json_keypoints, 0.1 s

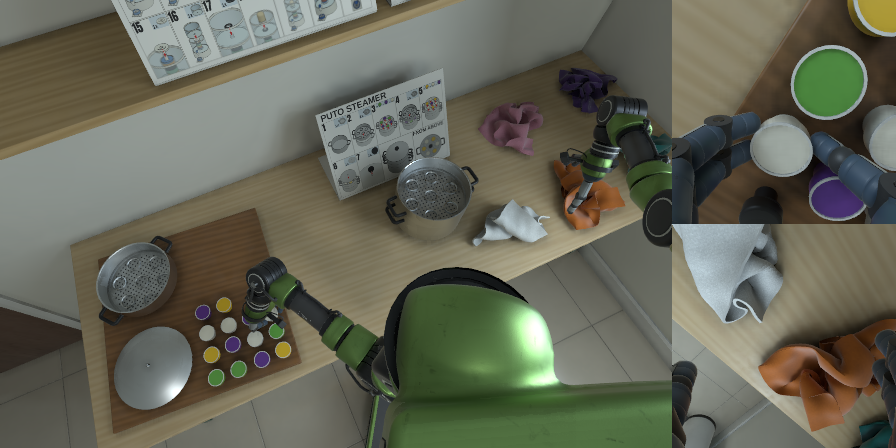R 695 -172 181, 7 0 -100, 100 0 7, 126, tips 0 -75 146, 12 74 147, -12 74 147. L 201 589 37, 7 -4 -100, -88 47 -8, 36, tips 0 27 145, 12 -25 146, -12 -27 147. Base. Camera 13 306 1131, 41 13 -90, 21 -98 -5
{"right": {"points": [686.4, -172.7, 300.6, 621.9, -172.1, 175.8, 767.6, -172.1, 185.9], "thumb": [0.0, -74.9, 145.6], "index": [11.5, 73.6, 146.7], "middle": [-11.5, 73.6, 146.7]}, "left": {"points": [192.7, 593.5, 156.6, 176.6, 602.2, 34.7, 226.2, 575.7, 39.3], "thumb": [0.0, 27.2, 145.1], "index": [11.5, -25.4, 146.0], "middle": [-11.5, -27.1, 146.7]}, "base": [0.0, 0.0, 0.000]}

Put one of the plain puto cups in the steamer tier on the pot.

{"left": {"points": [192.2, 594.1, 162.7, 183.7, 598.8, 41.5, 218.2, 580.3, 44.7], "thumb": [0.0, 15.9, 141.2], "index": [11.5, -17.9, 144.2], "middle": [-11.5, -17.1, 143.7]}, "base": [0.1, -0.1, 0.000]}
